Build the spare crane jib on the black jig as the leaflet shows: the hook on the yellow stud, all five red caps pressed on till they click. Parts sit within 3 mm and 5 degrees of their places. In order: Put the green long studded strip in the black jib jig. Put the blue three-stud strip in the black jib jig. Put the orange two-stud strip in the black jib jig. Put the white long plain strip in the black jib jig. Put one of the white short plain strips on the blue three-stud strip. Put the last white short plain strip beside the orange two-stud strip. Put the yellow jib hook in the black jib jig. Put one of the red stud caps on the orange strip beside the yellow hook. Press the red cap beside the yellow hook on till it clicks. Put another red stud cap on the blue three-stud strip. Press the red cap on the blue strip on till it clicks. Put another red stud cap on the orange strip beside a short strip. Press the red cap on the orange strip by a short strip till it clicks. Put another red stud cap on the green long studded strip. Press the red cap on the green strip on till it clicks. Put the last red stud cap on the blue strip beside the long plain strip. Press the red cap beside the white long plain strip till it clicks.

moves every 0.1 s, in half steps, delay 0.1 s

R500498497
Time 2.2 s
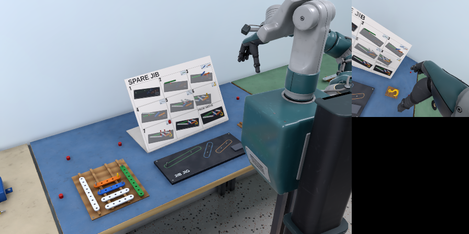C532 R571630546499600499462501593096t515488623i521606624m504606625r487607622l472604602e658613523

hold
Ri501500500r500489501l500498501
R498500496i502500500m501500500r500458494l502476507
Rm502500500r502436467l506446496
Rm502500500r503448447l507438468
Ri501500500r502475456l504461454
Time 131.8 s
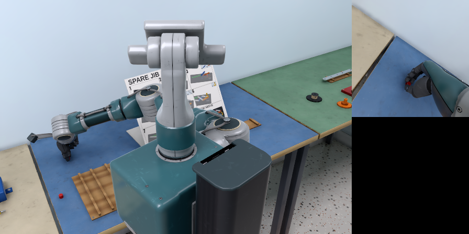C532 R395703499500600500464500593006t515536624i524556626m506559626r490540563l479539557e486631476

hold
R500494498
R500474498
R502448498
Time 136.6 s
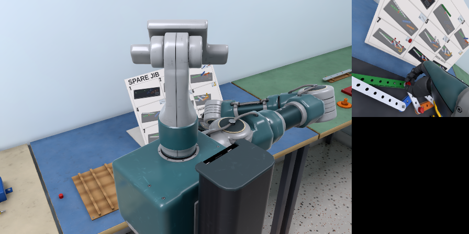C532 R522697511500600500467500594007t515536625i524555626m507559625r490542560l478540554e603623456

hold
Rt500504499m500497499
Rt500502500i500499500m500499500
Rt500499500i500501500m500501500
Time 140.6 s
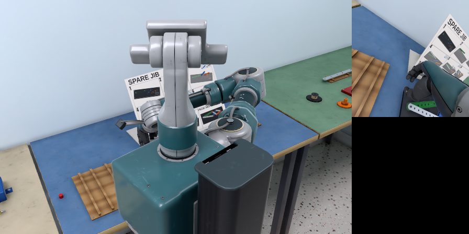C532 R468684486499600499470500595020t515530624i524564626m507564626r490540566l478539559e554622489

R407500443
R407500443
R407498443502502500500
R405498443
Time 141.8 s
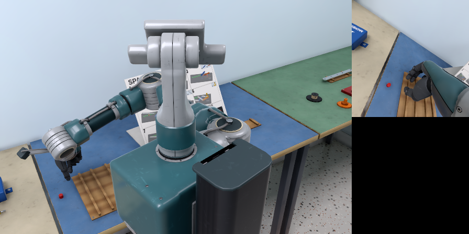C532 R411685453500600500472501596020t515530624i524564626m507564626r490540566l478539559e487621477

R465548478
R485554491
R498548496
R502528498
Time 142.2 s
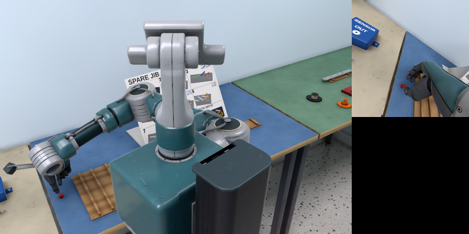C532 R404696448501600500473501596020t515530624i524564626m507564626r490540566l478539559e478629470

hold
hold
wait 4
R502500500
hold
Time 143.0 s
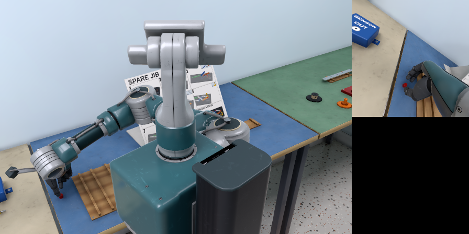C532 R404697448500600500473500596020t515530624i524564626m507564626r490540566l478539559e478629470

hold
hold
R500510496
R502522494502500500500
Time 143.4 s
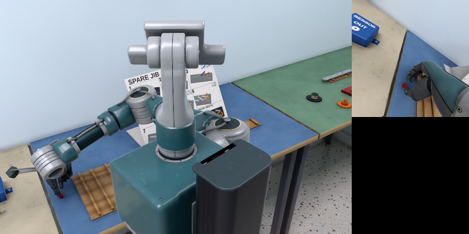C532 R404697449500600500473500596020t515530624i524564626m507564626r490540566l478539559e478629470

R502526496
R500522498e500506498
R500512498
hold
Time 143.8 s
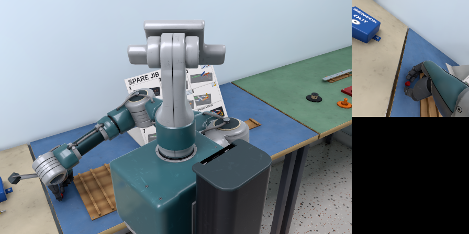C532 R404703448500600500473500596020t515530624i524564626m507564626r490540566l478539559e478632469

hold
Rt500501501i500497500m500497500
R500500498t500503501i500494500m500494500
Rt500504500
Rt500506500i500494500m500494500
Rt500506500i500494500m500494500
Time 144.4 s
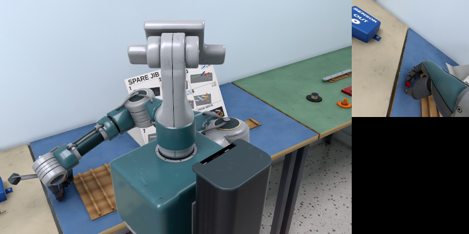C532 R404703448500600500473500596012t515532625i524559626m507559626r490540566l478539559e478632469

Rt500503500i500494500m500497500
Rt500500499m499500499
Rt500507498i499498499m499496498
Rt500509498r500500497l501500498
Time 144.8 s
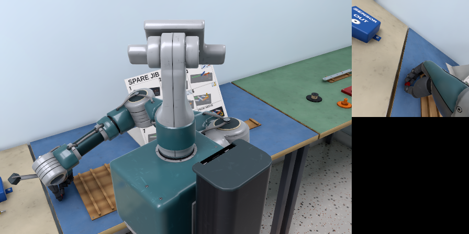C532 R404703448500600500473500596008t515533625i524555626m507557626r490540566l478539559e478632469

Rt501508498
Ri500498499r500500497l501500497
Rt500506498r500501498l500501498
Rr500501498
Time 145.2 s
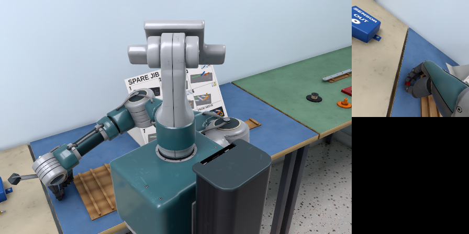C532 R404703448500600500473500596007t515535625i524556626m506557626r490540563l479539557e478632469

R500496498
R500476498
R502450498
R506430500
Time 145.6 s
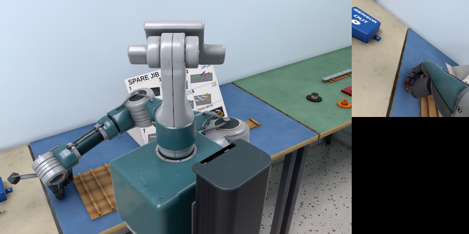C532 R404699448500600500473500596007t515535625i524556626m506557626r490541561l478540556e478629470

R516422503e515456517
R541440514500502500500e532462528
R567464524500504500500e550474539
R588484533500506500500e569486548
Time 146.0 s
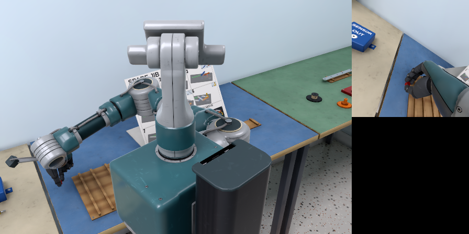C532 R410686450500600501473499596007t515535625i524556626m506557626r490541561l478540556e485622476

R598494539500506500500i499497499m500496498r500500499l500500499e585494552
R602500539t500507498i499496499r500500498e589494547
R602502539500506498500r500501498
R600500539500506498500l501500499
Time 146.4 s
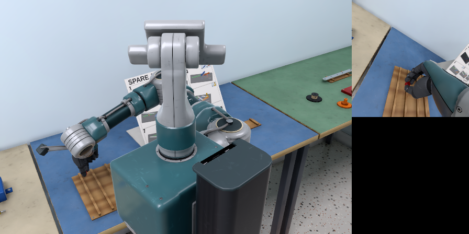C532 R428685458499600501476499597007t515535625i524555626m506557626r490541561l478540555e499620484

R600500539500506498500
R602500539500506498500t499506498e607494524
R602500539e613488516
R600500537500504500500t500507498e619494508
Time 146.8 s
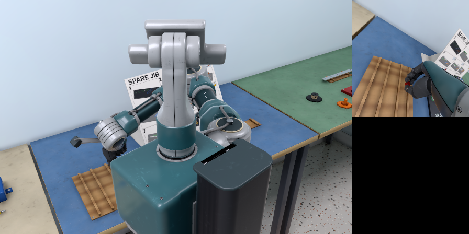C532 R450685467500600500481500598006t515535625i524555626m506557626r490542559l479540554e521620491

R600500537500506500500e624500499
R600498539500506500500e628500487
R602498539500506498500e631494477
R602500537500506498500
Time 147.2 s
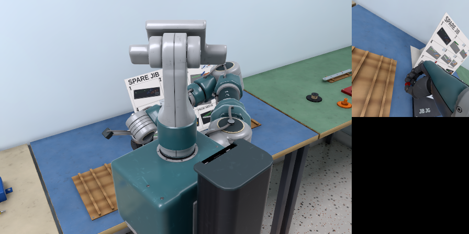C532 R472685476499600500484500599007t515534625i524555626m506557626r490542559l479540554e547619491

R600500539500506498500
R600502539
R602500539502506500500
R602498537502506500500
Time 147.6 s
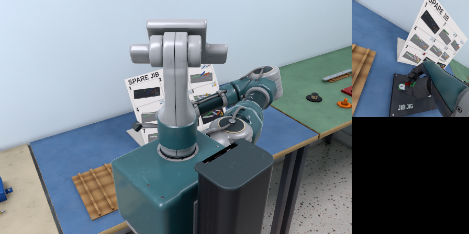C532 R494685485500600500488500599007t515534625i524555626m506557626r490542559l479540554e576620481

R600500537500506500500
R600500539500506500500
R598502539e582516393
R582516532502504500500e561516413
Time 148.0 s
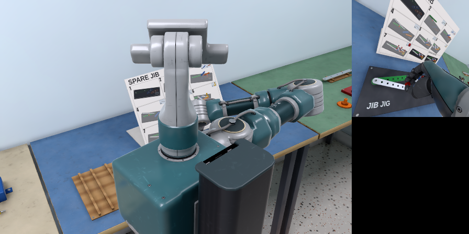C532 R516685494500600500492500600007t515534625i524555626m506557626r490542559l479540554e600622461

R561532521500504500500
R533540512
R512540503t501506499i499498499
R500526500
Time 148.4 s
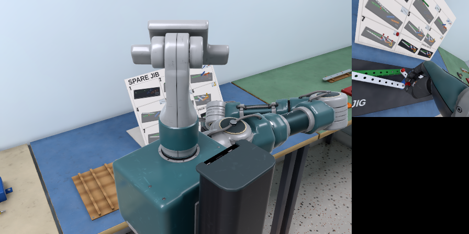C532 R530692499500600500494500600007t515534625i524555626m506557626r490542559l479540554e608623448

Rm500497499r500500501l500500501
hold
hold
hold
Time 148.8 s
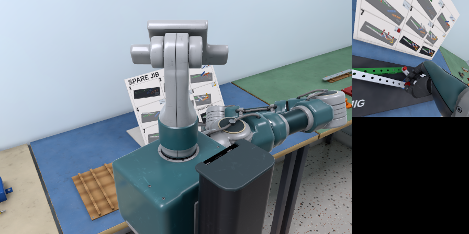C532 R530694499500600500494500600007t515534625i524555626m506557626r490542560l479540555e608623449

hold
R498498500
hold
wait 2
R498504498
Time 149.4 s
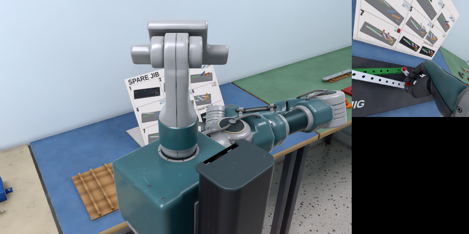C532 R530694500500600500495500600007t515534625i524555626m506557626r490542560l479540555e608623449

R498510498
R500512498
R500512498
hold
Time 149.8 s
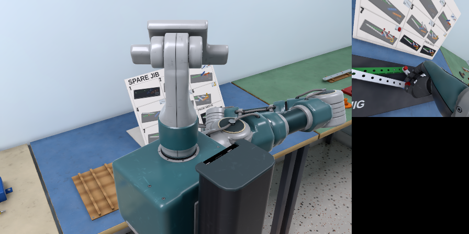C532 R530696500500600500495500600007t515534625i524555626m506557626r490542560l479540555e607623450

hold
Rt499506498
hold
Rt499504499i500498499m500497499
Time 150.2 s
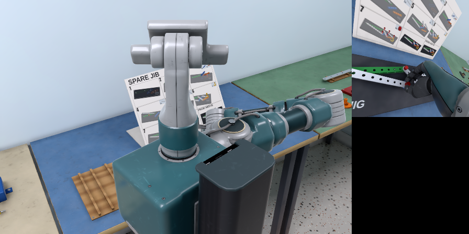C532 R530697500500600500495500600007t515535625i524555626m506557626r490542560l479540555e607623450

Rt500501500i500499500m500499500
Rt501499500i500501500m500501500
Rt501499500i500502500
Rt501498500i500503500m500502500
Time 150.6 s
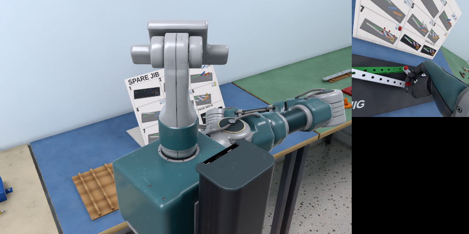C532 R530697500500600500495500600009t515533625i524556626m506558626r490542560l479540555e607623450

Rt500498500i500503500m500503500
Rt500495500i500507500m500506500r500500501l500500501
Rt500496500m500506499r500500502l500500502
Rt500498499m500504499
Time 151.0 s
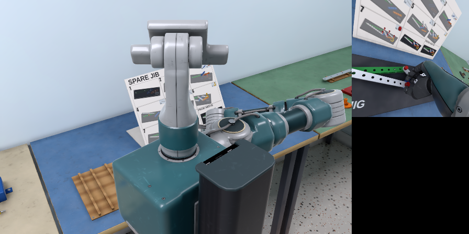C532 R530697500500600500495500600017t515530625i524561626m506562626r490542561l478540555e607623450

Rr500500502l500500502
R500498498r500500502l500500502
R500486500
R500476504r500500502
R499480516r500499501l501499501
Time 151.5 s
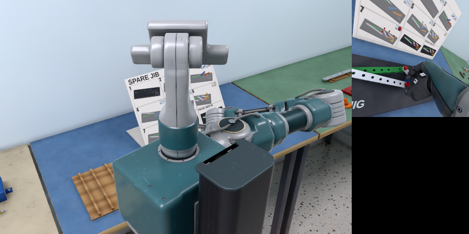C532 R530696500500600500495500600021t515529624i524564626m506565625r490542564l478540558e607623450

R501494526r500499501
R501506520r500499501
R500514508
R498516500
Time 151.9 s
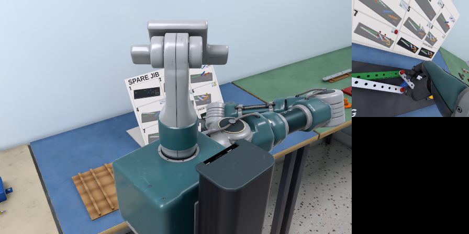C532 R530694504500600500495500600021t515529624i524564626m506565625r490541565l479539559e607623451

R500516498
R502516498t500500501
hold
hold
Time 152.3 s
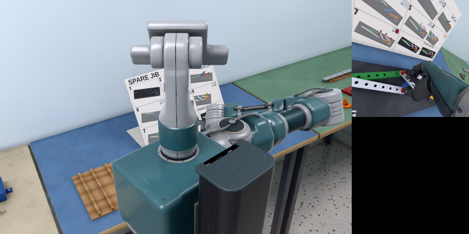C532 R530695504500600500494500600020t515530624i524564626m506565625r490541565l479539559e606623451

R502516500
hold
hold
R502498498
R502478498
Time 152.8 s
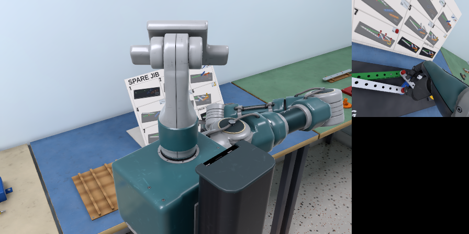C532 R530695504499600500494500600020t515530624i524564626m506565625r490541565l479539559e606623451

R502450494502500500500e515506475
R505428488e522508465
R519426475e525512451
R532434464
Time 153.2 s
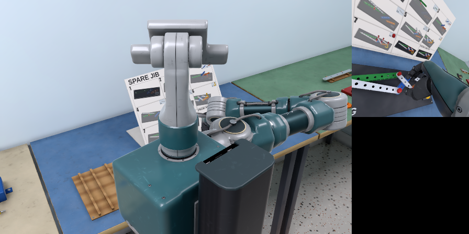C532 R531686504499600500494500600021t515529625i524564626m506565625r490541565l479539559e609624447

R542444458
R544452458
R536464466
R525476477
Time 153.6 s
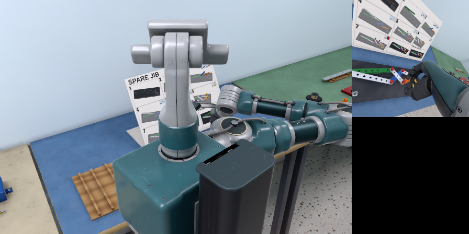C532 R539674496500600501494499600021t515529625i524564626m506565625r490541565l479539559e615626432

R511488487
hold
hold
hold
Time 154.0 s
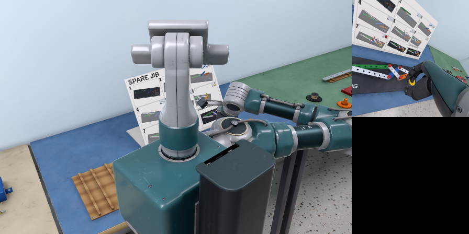C532 R543670492500600500494500600021t515529625i524564626m506565625r490541565l479539559e617626426

hold
hold
hold
hold
